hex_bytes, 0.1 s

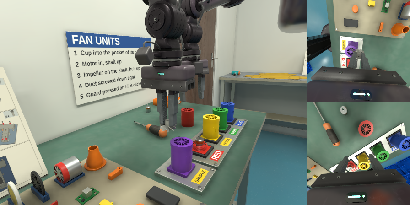R 127 144 610, 4 99 -9, 91 0 40, 65. L 27 145 394, 0 100 0, -82 0 58, 14. Base. Camera 281, -1 25 97, 100 4 0

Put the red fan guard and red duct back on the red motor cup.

8C288C8097E08485EE5F16CF7A7808800800800EFC800800800
